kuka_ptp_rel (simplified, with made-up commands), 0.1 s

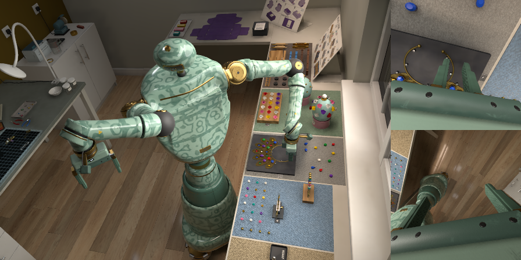R joints 118 -14 68 91 -1 154 27, 362 -448 585, 0 0 -100, 0 -100 0, 110. L joints 33 78 -75 113 75 -64 111, 276 402 60, -1 0 -100, 77 -64 0, 26. Torso joints 407. Base. Camera 1184 -343 1397, -70 21 -68, 43 89 -16

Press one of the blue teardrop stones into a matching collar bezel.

L: PTP_REL {A1 2.05, A2 -1.59, A3 -0.03, A4 -5.67, A5 3.88, A6 -0.01, A7 -4.06}
